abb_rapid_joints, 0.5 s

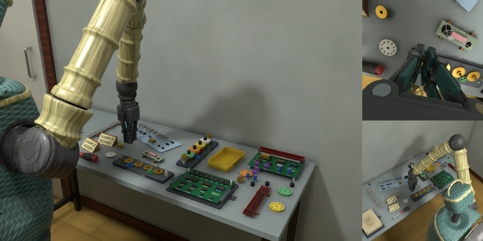R joints 149 11 21 126 -38 -33 53, 584 -111 101, 1 1 -100, -12 -99 -1, 7. Torso joints 547. Base. Camera -483 -908 715, 82 43 -38, 46 -89 0
MoveAbsJ [148.9,10.7,21.3,125.6,-37.9,-32.6,53.3], vmax, fine, tool0;
g_MoveTo 6.7;
Set_torso [546.9];
Set_base [0.0,0.0,0.0];

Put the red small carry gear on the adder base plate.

MoveAbsJ [154.6,15.5,11.2,135.9,-44.3,-27.3,51.4], vmax, fine, tool0;
g_MoveTo 0.0;
Set_torso [546.0];
Set_base [0.2,0.0,0.0];
